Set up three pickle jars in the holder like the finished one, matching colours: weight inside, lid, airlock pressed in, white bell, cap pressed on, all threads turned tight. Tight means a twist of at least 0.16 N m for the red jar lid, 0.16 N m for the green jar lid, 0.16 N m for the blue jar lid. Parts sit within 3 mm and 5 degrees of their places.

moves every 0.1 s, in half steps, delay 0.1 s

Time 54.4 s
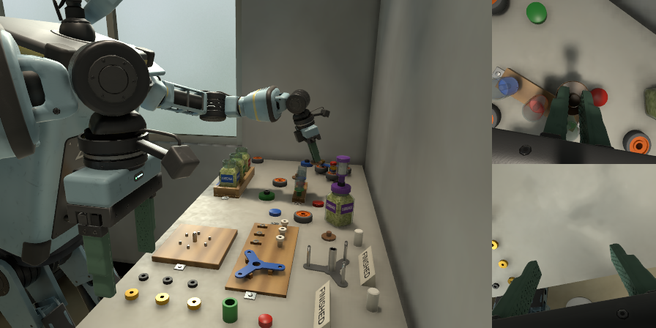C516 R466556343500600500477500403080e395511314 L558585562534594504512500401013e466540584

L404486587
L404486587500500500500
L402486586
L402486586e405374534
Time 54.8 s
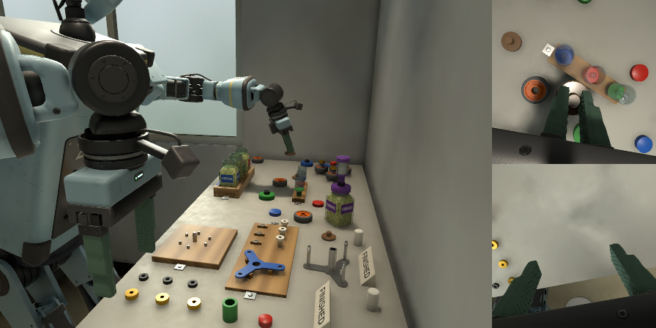C516 R466556343500600500477500403080e395511314 L537582581534594504512500401013e444520599

L404488587
L405490590
L402498586
L405498586
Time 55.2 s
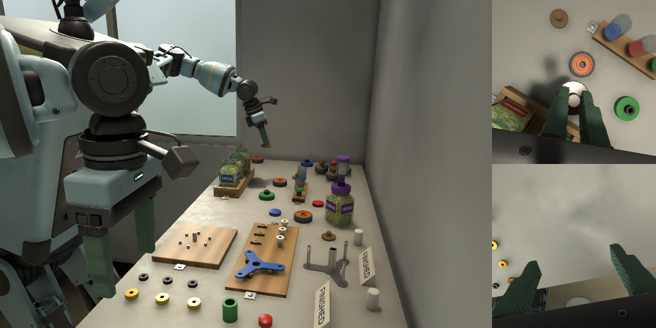C516 R466557343500600500477500403080e395511314 L515580600534594504512500401013e426497600

L411504582500500500500
L421512573
L442522553
L466528530
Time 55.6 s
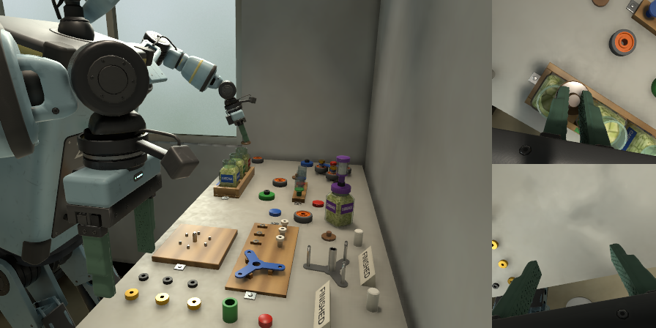C516 R466556343500600500477500403080e395511314 L498583616534594504512499401013e415491599

L486520513
hold
L500500500
hold
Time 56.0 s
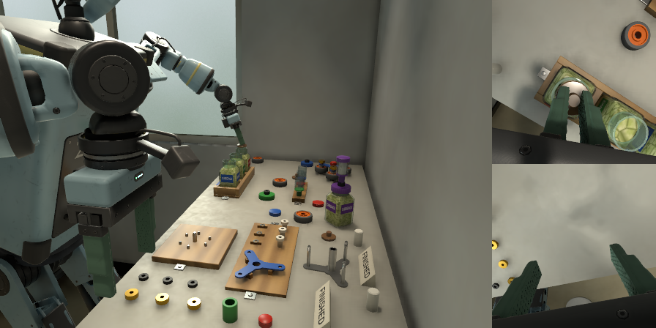C516 R466557343500600500477500403080e395511314 L496585617534594504512500401013e415492599

hold
L498504499
L497508501
L497510501
L500510500
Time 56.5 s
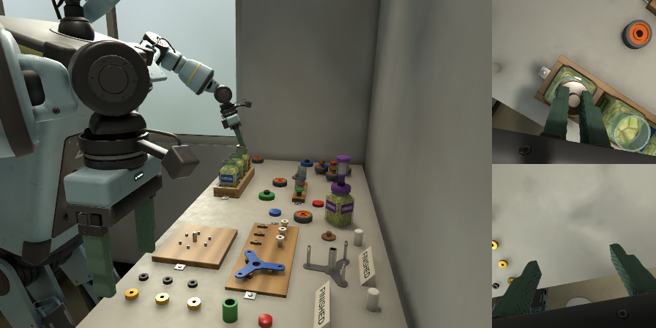C516 R466557343500600500477500403080e395511314 L496586617534594504512500401013e415492599

L500512500
L500512500
L500512500
L500510500
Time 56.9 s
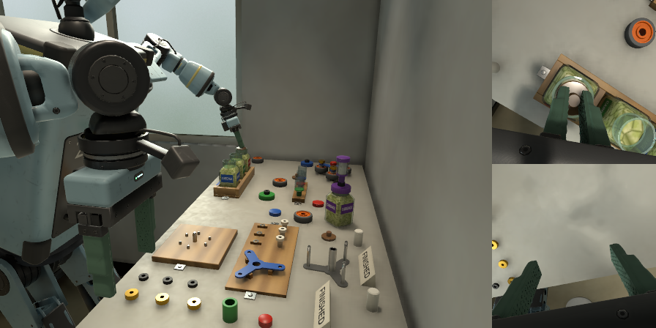C516 R466557343500600500477500403080e395511314 L496589617534594504512500401013e416493600

L500510500
L500512500
L500512500
L500510500
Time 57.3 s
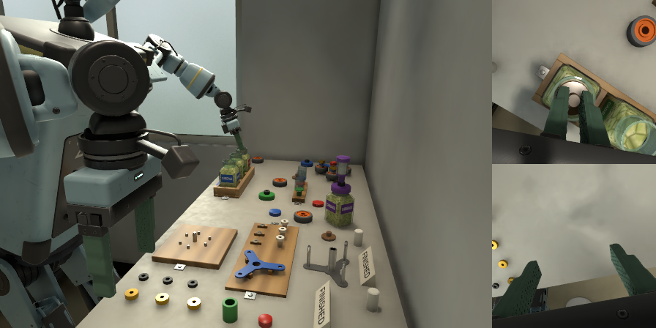C516 R466557343500600500477500403080e395511314 L496592617534594504512500401013e417494600

L500510500
L500510500
L500500500
hold
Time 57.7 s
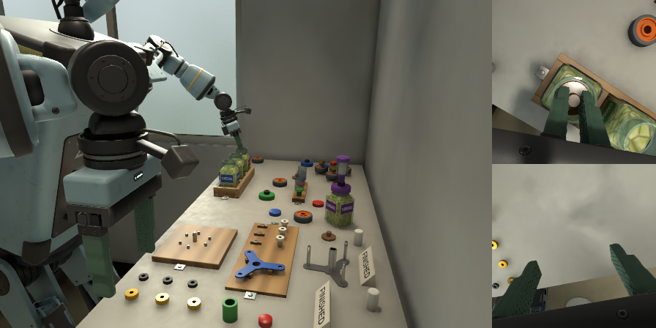C516 R466557343500600500477500403080e395511314 L496593617534594504512500401013e418495600

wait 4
L500500500500500500510
L500500500500500500503
hold
L504482497
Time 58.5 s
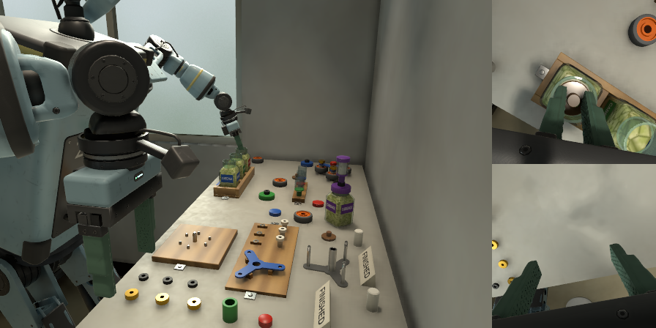C516 R466557343500600500477500403080e395511314 L496593617534594504512500401016e418494600

L509454491
L527432474
L552424453500498500524
L573434435
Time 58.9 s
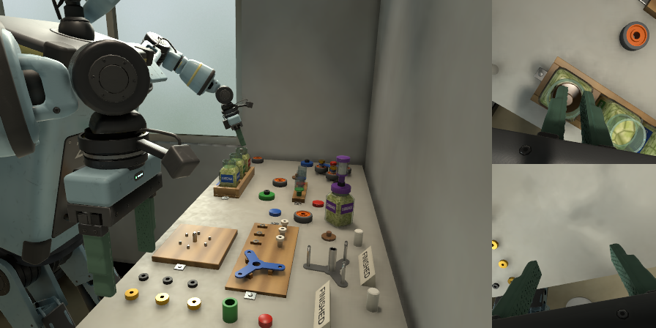C516 R466556343500600500477500403080e395511314 L500582613534594504512500401016e417490599

L587452421500496500500
L597470415
L598480414499496502500
L593486418498496504500
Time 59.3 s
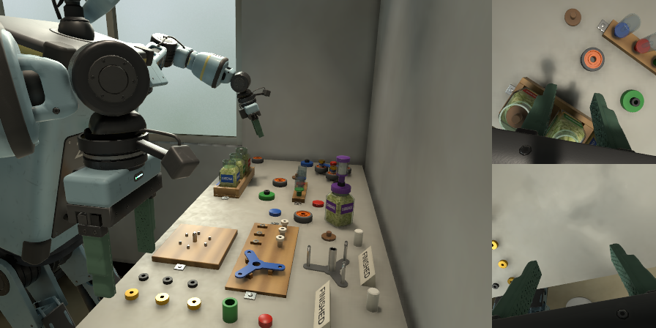C516 R466557343500600500477500403080e395511314 L520572596533594505515500401040e431498600

L585490425498496504500
L578492433498498504500
L578492433498498504500e596638460
L579492427500496504500e607606439
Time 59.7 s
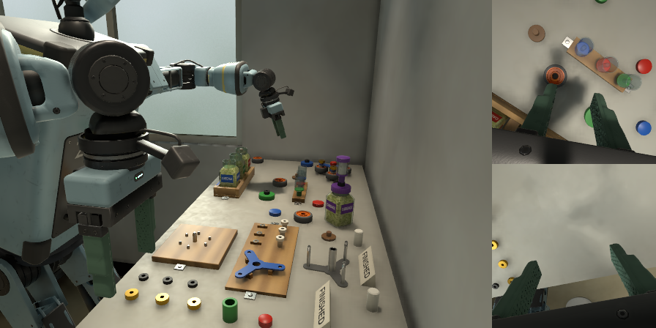C516 R466557343500600500477500403080e395511314 L536570582531595505517499402040e444520599

L581492419500498504500e608566428
L575498418500498504500
L551504425499498506500
L517516437500498509500
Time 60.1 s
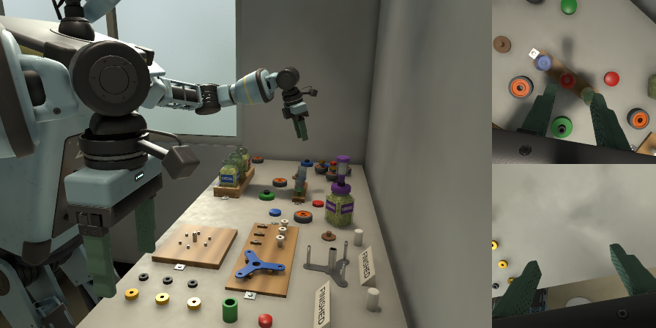C516 R466557343500600500477500403080e395511314 L555569563527596505520499402040e471538580

L489528431499498515500
L472538408494496524500
L472540386493496526500
L482530375495496522500
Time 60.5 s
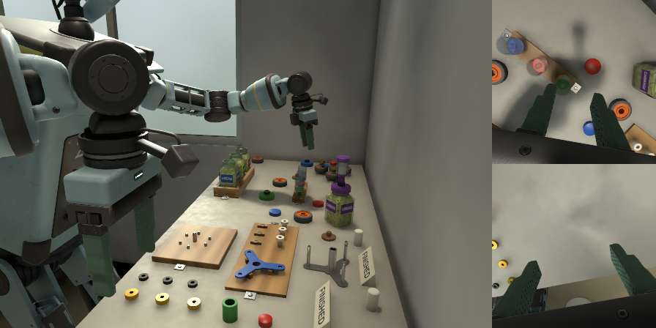C516 R466556343500600500477500403080e395511314 L552576546513599503523500403040e478543571

L490520368497496519500e547504432
L498512368497496514500e548484435
L504510369e545486429
L506514370499496502500e538500420
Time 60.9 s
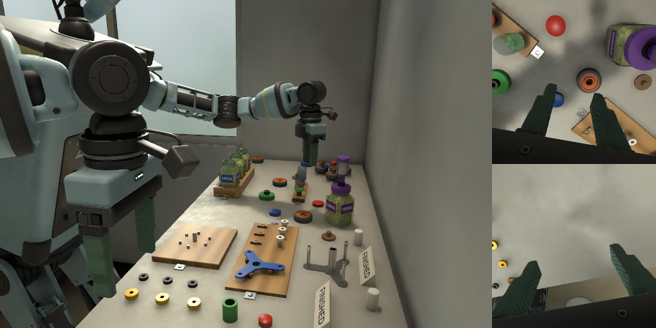C516 R466557343500600500477500403080e395511314 L550580517501600501526501403040e488542555

L505526374
L505542378499496502500
L505562396
L504580423498498499500
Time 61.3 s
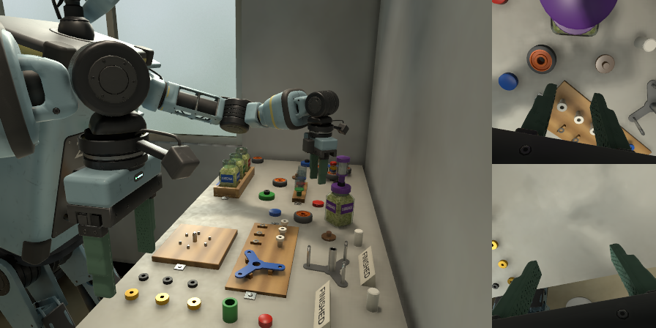C516 R466557343500600500477500403080e395511314 L552587490500600500528500404040e494546536

L502580454
L501562480
L500536496
hold
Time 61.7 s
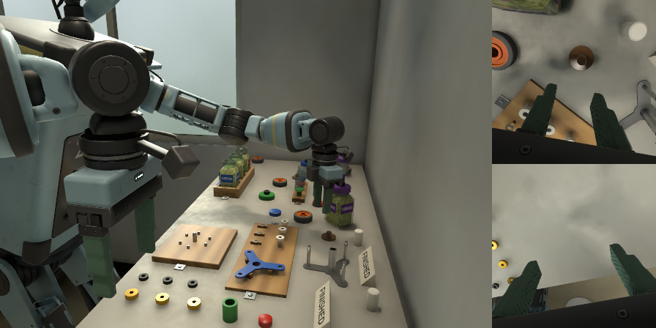C516 R466556343500600500477500403080e395511314 L552602481500600500529500404040e493551530

L500502500
hold
hold
L511516501
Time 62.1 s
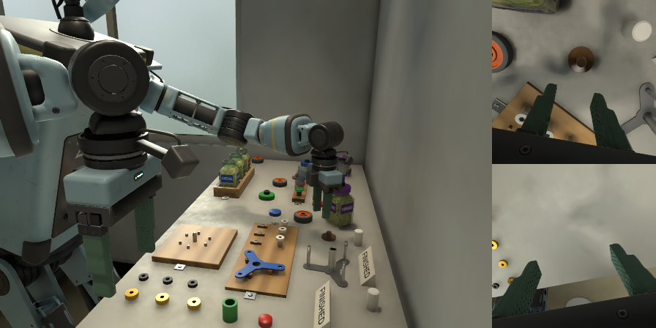C516 R466556343500600500477500403080e395511314 L552603481500600500529500404040e492551530

L523538503
L530554502
L529558502
L520554501
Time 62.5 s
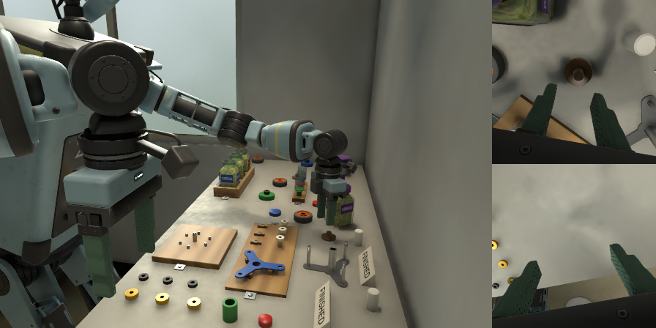C516 R466557343500600500477500403080e395511314 L556610481500600500529500404040e493552525

L508544502
L502526501
hold
hold
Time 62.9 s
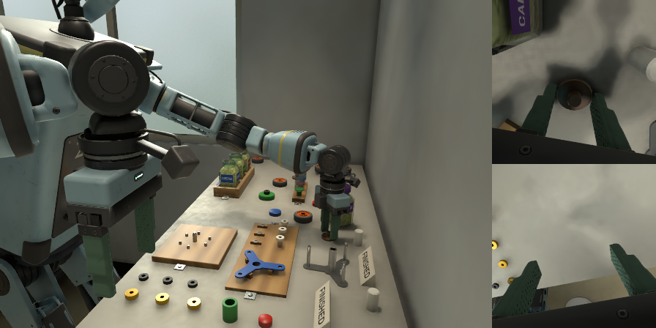C516 R466557343500600500477500403080e395511314 L559620482500600500529500404040e492553519

L500500500500500500467
hold
hold
hold
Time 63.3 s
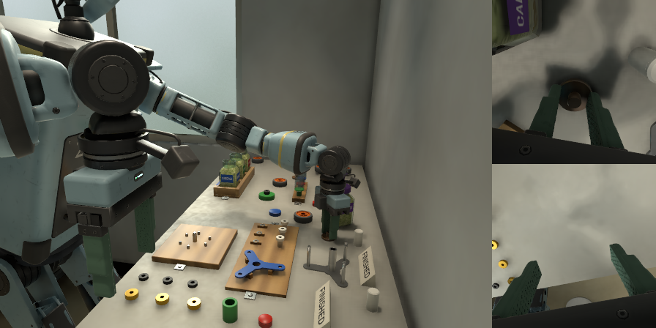C516 R466557343500600500477500403080e395511314 L559620482500600500529500404016e492553519

hold
hold
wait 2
L499472502
L494440506e506482535
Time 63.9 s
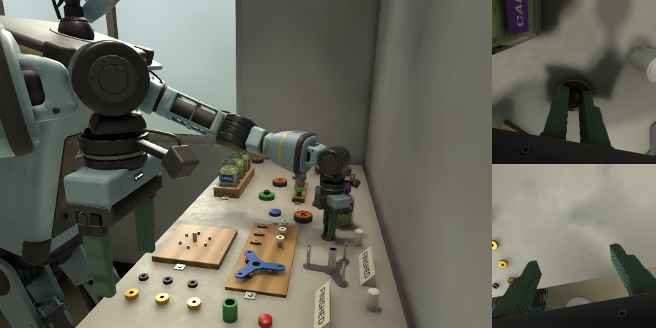C516 R466557343500600500477500403080e395511314 L558617482500600500529500404013e493553521

L486410518e508478558
L473398533500504500500e502480573
L456402554500506500500e491486590
L442410571500508500500e480486602
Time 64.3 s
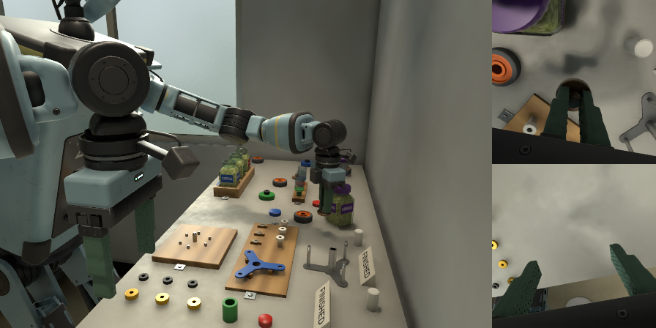C516 R466556343500600500477500403080e395510314 L553597488501600500526499404013e492549537

L430436585501510503500e467494609
L424456593501510503500e457496611
L419472598501510503500e446480619
L417480601501512503500e437466620
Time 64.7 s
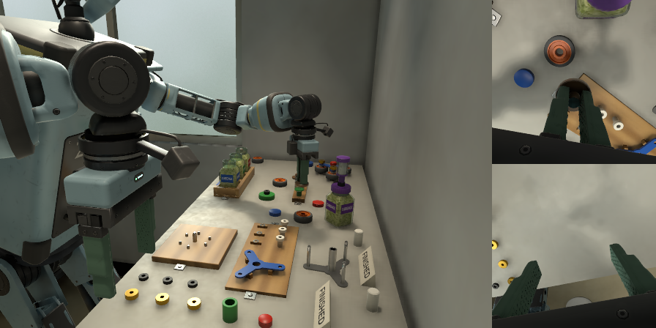C516 R466557343500600500477500403080e395511314 L537586508501600500519500402013e483546561

L417486601499512502500
L415490600499512502500
L417488601500510500500
L417488601500510500500
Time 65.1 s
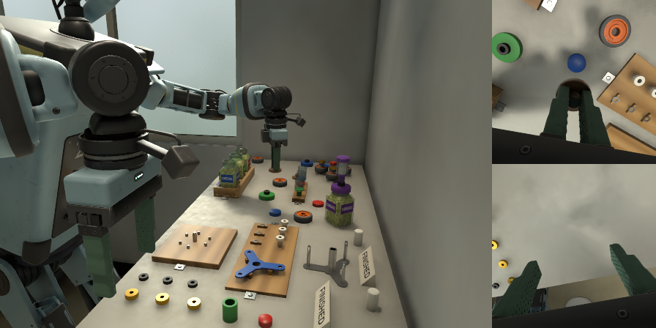C516 R466557343500600500477500403080e395511314 L521583527501600500511500401013e471541579

L417488601499512502500
L418490599501512503500
L420494600502510501500
L421498598500510500500
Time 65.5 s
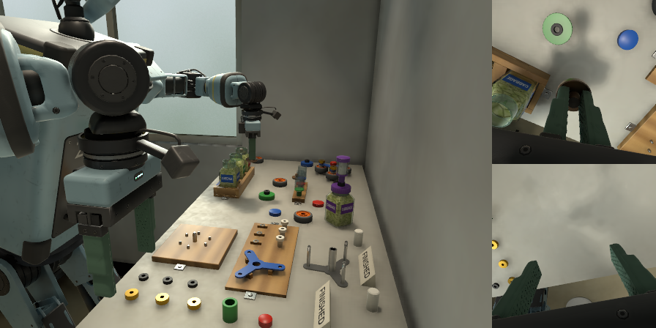C516 R466556343500600500477500403080e395511314 L501581551501600500502500400013e441516600

L424506593500510500500
L433512584500510500500
L452522561
L472526535500504500500
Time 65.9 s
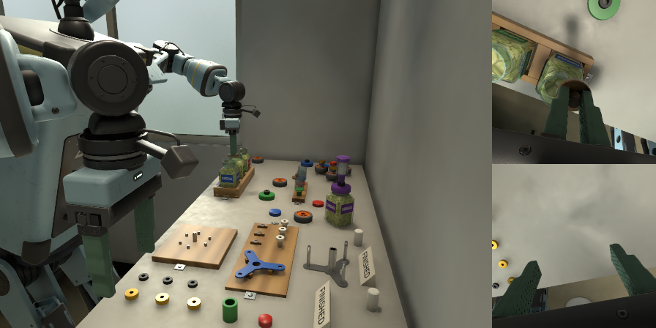C516 R466556343500600500477500403080e395511314 L487584569501600500496500400013e424496600

L489518517
L497506505
hold
hold
hold
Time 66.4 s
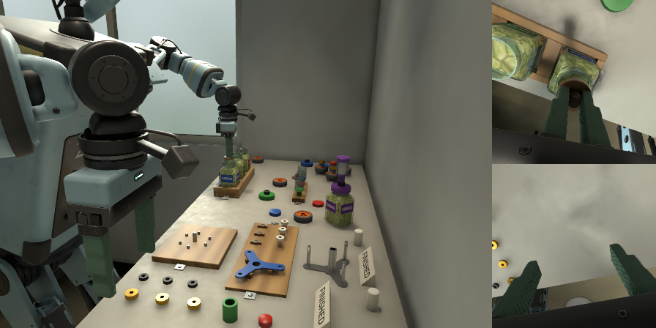C516 R466556343500600500477500403080e395511314 L485586571501600500494500400013e423495600

hold
hold
L501500498
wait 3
L500502500
L499506502
L499510502
L499510502
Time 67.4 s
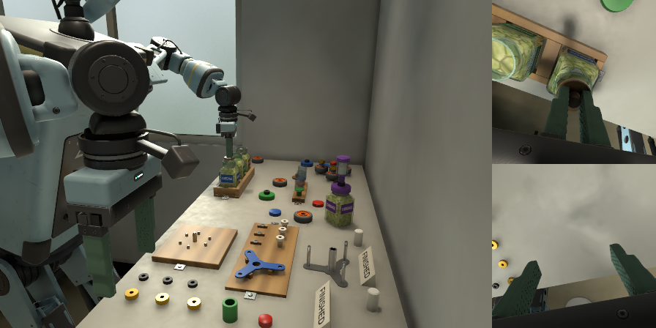C516 R466557343500600500477500403080e395511314 L485587571501600500494500400013e423495600

L500510500
L500512500
L500512500
L502512501
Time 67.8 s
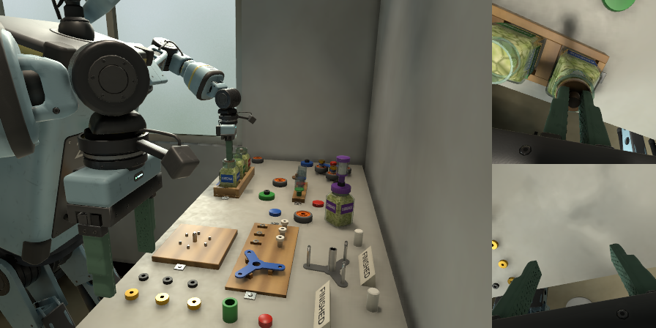C516 R466557343500600500477500403080e395511314 L485589571501600500494500400013e424496600

L502510501
L500510500
L498510499
L500512500
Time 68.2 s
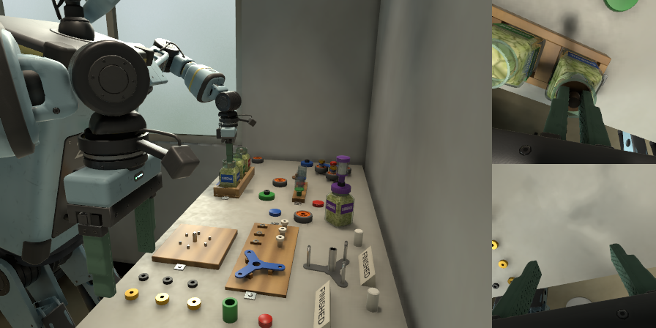C516 R466557343500600500477500403080e395511314 L485592571501600500494500400013e425497600

L500512500
L500510500
L500508500
L500500500
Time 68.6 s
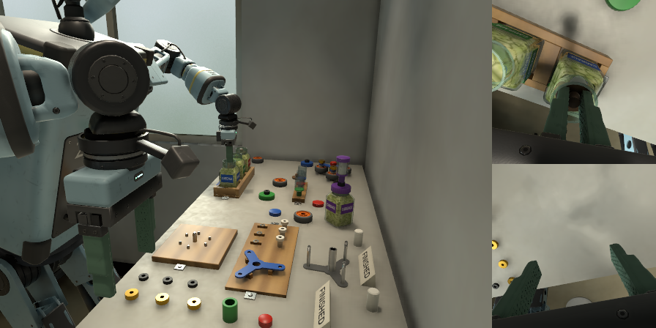C516 R466556343500600500477500403080e395511314 L485594571501600500494500400013e426498600

hold
hold
hold
hold
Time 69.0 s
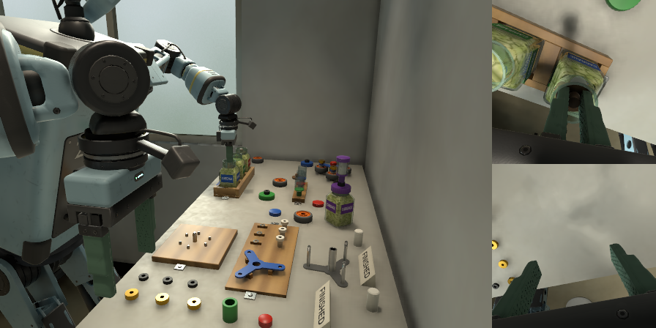C516 R466557343500600500477500403080e395511314 L485593571501600500494500400013e426498600

hold
L500500500500500500510
L500500500500500500504
hold
hold
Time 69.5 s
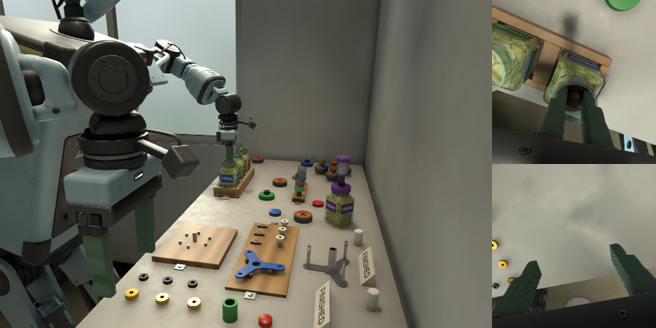C516 R466557343500600500477500403080e395511314 L485593571501600500494500400017e426498600

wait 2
L500488500
L500466500
L498450499500504500500
L498450499502510501500
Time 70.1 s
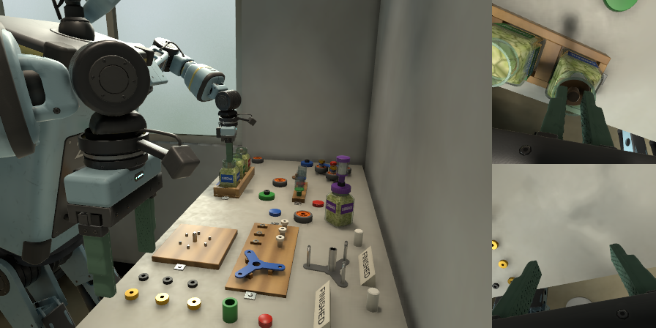C516 R466556343500600500477500403080e395511314 L485587571501600500493500400017e424495600

L500464500502516501540
L502488501499524502540
L500502500499522502540
L500506500500512500540
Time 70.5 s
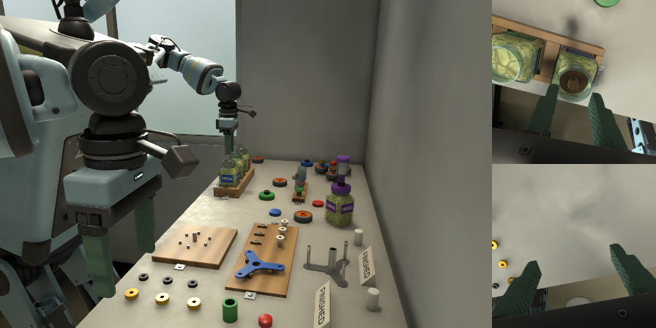C516 R466557343500600500477500403080e395511314 L485583571500600500479500402050e422494599

L500502500500504500530
L500500500500500500500
hold
hold
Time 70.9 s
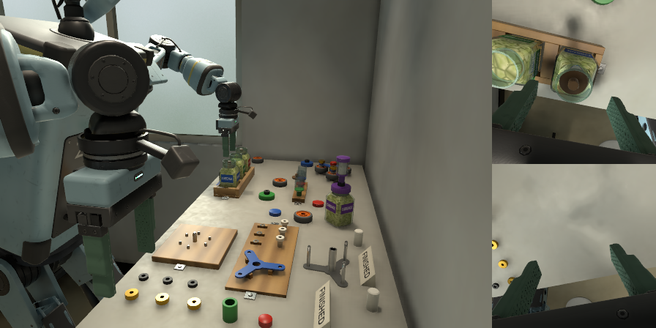C516 R466557343500600500477500403080e395511314 L485583571500600500477500403080e422494600

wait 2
B499503498
B498507495
B497511492
B496514490
